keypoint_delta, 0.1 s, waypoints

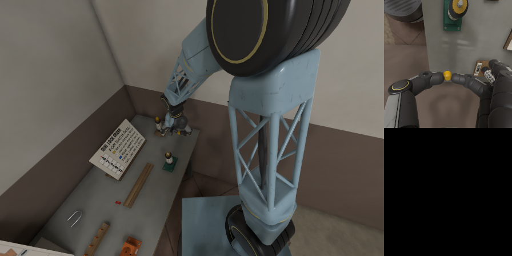R -76 655 519, 1 99 14, -95 -4 32, 12, tips 0 -20 157, 30 97 175, 0 16 160, -30 102 174. Base. Camera 820, 0 76 65, 100 0 0

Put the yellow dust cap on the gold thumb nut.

R460501415488498514512498506t500504498i500497502m500492496r500505496 B500500500
